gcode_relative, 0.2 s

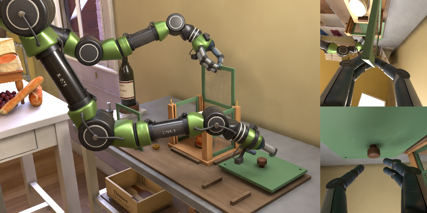R 673 -515 96, 73 17 -66, -22 98 0, 43, tips 0 -31 145, 12 30 147, -12 30 147. L 729 -240 320, -10 -77 -63, 100 -7 -6, 0, tips 0 9 144, 12 -7 146, -12 -8 147. Base. Camera -236 -1290 688, 52 78 -34, 82 -57 -6

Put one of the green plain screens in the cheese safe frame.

T1 G91 G1 X0.0 Y0.0 Z0.0 A0.0 B0.0 C0.0 S43.6
T2 G91 G1 X0.9 Y0.3 Z-38.2
